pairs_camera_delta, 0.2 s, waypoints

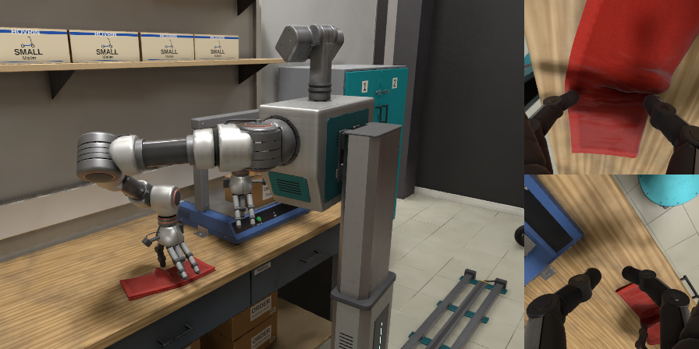R -77 129 1483, -4 91 42, 24 42 -88, 22, tips 0 -21 145, 23 103 129, 0 19 147, -23 102 130. L -289 295 1376, 1 96 26, -74 -17 65, 70, tips 0 44 145, 23 -102 130, 0 -43 146, -23 -102 129. Base. Camera 706, 0 -96 -27

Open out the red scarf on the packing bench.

R: position x=+0 y=+0 z=+0 grip=+1 thumb thumb_x=+0 thumb_y=+0 thumb_z=+0 index index_x=+0 index_y=+0 index_z=+0 middle middle_x=+0 middle_y=+0 middle_z=+0 ring ring_x=+0 ring_y=+1 ring_z=-1 | L: position x=-11 y=-9 z=-10 rotation rx=+0.0 ry=+2.2 rz=+0.6 grip=+1 thumb thumb_x=+0 thumb_y=+0 thumb_z=+0 index index_x=+0 index_y=-1 index_z=-1 middle middle_x=+0 middle_y=-1 middle_z=+0 ring ring_x=+0 ring_y=+0 ring_z=+0 | base forward=+0 left=+0 turn_left=+0.0
